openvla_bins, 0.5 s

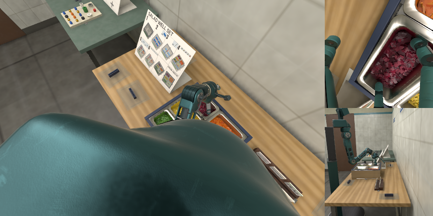R 229 -50 735, 27 19 94, -77 63 9, 136, tips 0 -84 153, 64 37 157, -62 36 155. Base. Camera 782, 0 -41 -91

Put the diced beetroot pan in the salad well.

128 130 133 128 128 127 255 128 128 128 128 128 128 128 128 128 128 128 128
